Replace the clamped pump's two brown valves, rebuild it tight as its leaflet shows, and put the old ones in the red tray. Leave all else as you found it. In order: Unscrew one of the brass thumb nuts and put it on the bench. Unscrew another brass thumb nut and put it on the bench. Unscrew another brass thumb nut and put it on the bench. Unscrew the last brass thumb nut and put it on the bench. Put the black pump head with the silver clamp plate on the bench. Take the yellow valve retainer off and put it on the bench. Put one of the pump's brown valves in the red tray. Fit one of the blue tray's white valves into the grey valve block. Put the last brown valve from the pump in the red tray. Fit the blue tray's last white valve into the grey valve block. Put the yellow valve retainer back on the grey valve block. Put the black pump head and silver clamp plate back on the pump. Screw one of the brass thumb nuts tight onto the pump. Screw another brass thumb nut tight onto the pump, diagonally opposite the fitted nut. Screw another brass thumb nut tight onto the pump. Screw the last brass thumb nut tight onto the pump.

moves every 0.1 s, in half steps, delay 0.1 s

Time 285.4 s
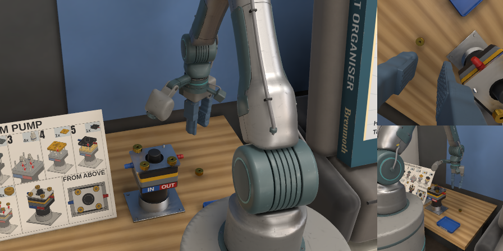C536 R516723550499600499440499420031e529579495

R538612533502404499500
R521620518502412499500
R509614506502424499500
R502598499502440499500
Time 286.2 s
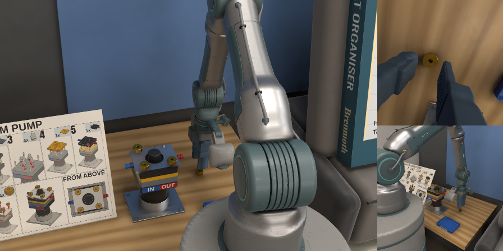C536 R523761557500600499532499405031e530607519

hold
hold
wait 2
R498498497
hold
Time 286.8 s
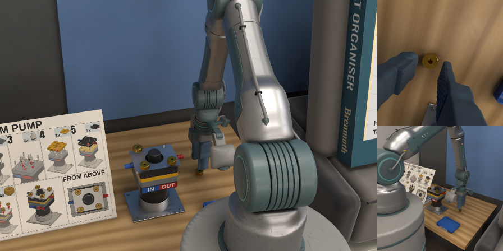C536 R523761557500600500533500406031e530608520

R499498498
hold
hold
R499510498
R499524498500502500500
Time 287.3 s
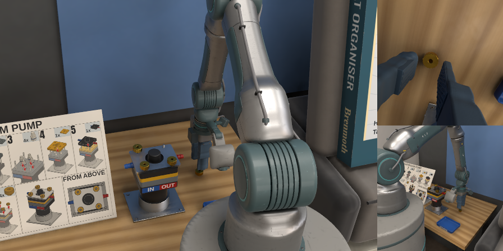C536 R523761557500600500533500406031e530608520

R500534500
R500534500
R499530498
R501524497500500500488
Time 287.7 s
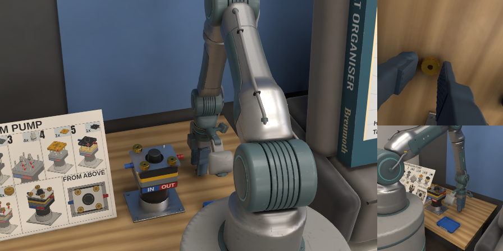C536 R523768557500600500532500405031e529614523

R500514500
R499502503
hold
hold
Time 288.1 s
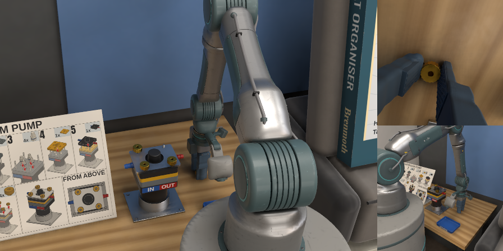C536 R523771558500600499532499405024e529617524

R499498498500500500495
hold
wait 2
R501482497501498502500
R501464497501494502500
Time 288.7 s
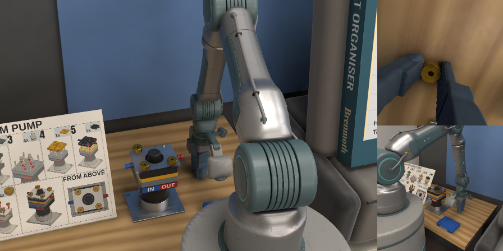C536 R522771558500600499533499405024e529617524

R501440497500480500500
R501418497499466498500
R499394498500454500500
R500378496500444500500
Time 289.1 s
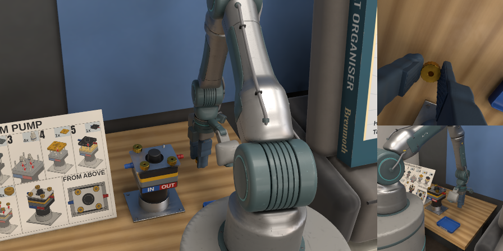C536 R522757558500600500549500413024e530607519

R496370493500438500500
R489370490499436498500
R472382475499430498500
R454398461499426498500
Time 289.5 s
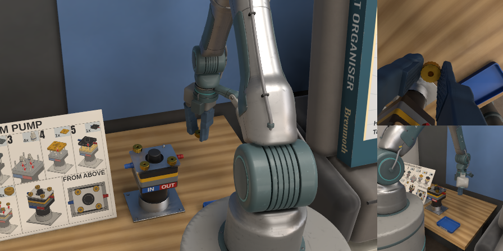C536 R521730557500600500583500445024e532588505

R430434443497428499500
R415466431498434501500
R416492432498444501500
R430504443498454501500
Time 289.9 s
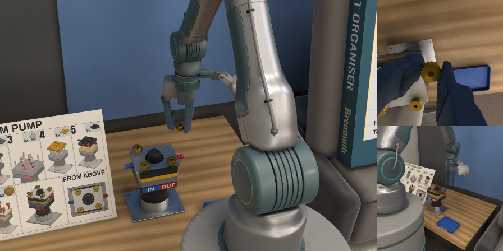C536 R506718544501600500600499493024e526577492

R457516463498468501500
R481522481499480503500
R496526493499490503500
R501524497
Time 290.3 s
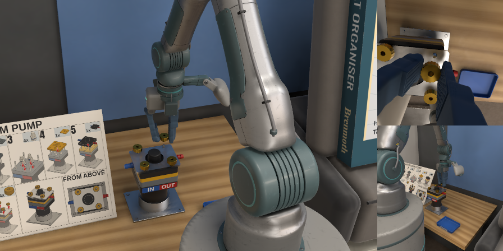C536 R497722538500600499599500515024e520577489

R501514497
hold
hold
hold
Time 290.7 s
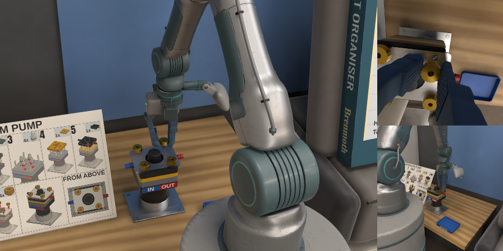C536 R497725538500600499599500515024e519579491

hold
R502498499
R503498498
R504498500
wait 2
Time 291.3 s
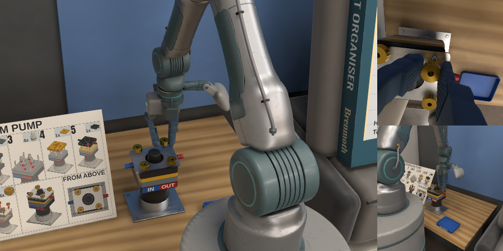C536 R498725538500600499599500515024e519579492

hold
R500498500
R500498504
R501500509
R501500509
R500502507
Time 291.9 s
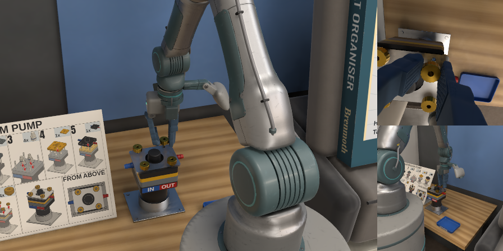C536 R497725539500600499599500515024e519580492

R500504504503498501500
R501506502
R501508497
R501508497
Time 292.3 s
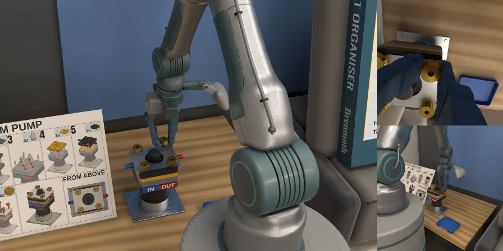C536 R497727541500600500599500516024e519581493

R502510499
R502508499
R502498499
hold
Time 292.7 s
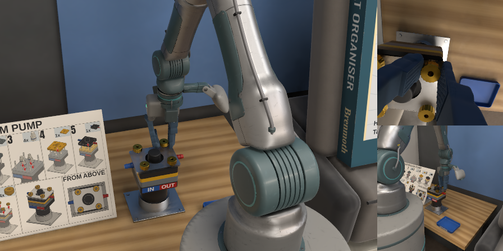C536 R497728540500600500599500516024e518582494

hold
hold
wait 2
R501498494500532500500
R502498492500566500500
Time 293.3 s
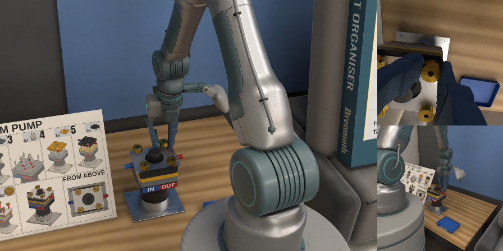C536 R497728540500600500599500514024e518582494

R501498490500588500500
R500498488498600501500
R497500488498608501500
R495500489498608501500
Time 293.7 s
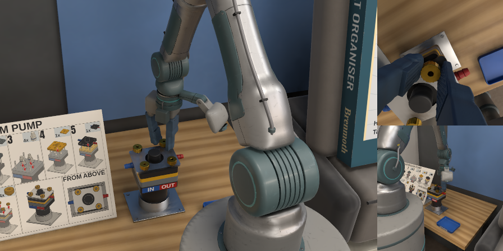C536 R497728538500600501585500448024e518581494

R492500491498608501500
R491500494499608503500
R490500495499608503500
R491498496499606503500
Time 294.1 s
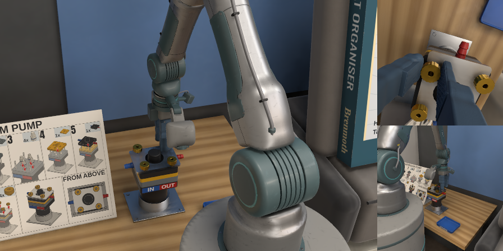C536 R495728537501600500521500402024e517581493

R492498498501594502500
R493498500501578502510
R496498498501546502509
R498496497
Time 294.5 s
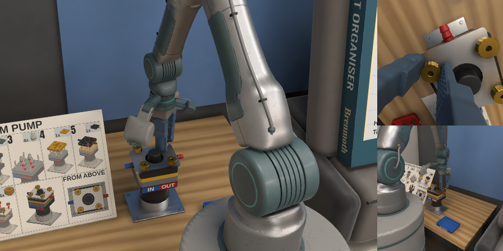C536 R493728537501600500458500409024e515581493

R502496496
R504496500
R495498508
R482498516
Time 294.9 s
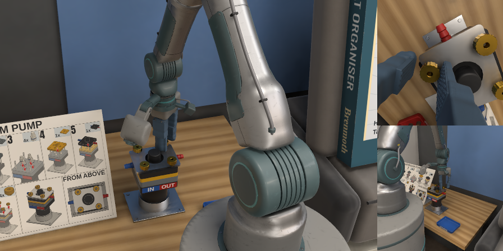C536 R493728537500600500456500410033e516581493

R476498522
R481498526
R494498532
R508496535
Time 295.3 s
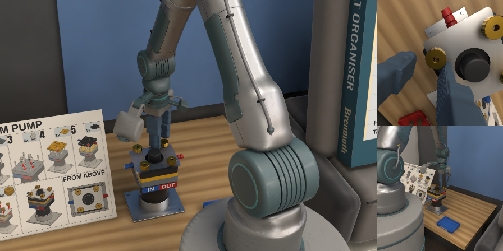C536 R488728541501600499456500410033e513583494

R525498524
R532498513
R537498502
R539498494
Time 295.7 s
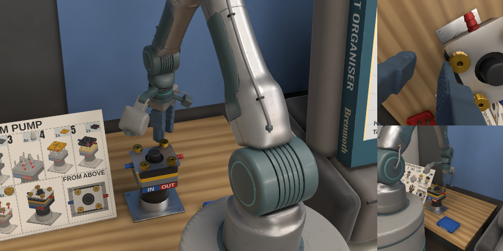C536 R492728547500600500456500410033e516584496

R534498490
R530498481
R526498467
R521498458
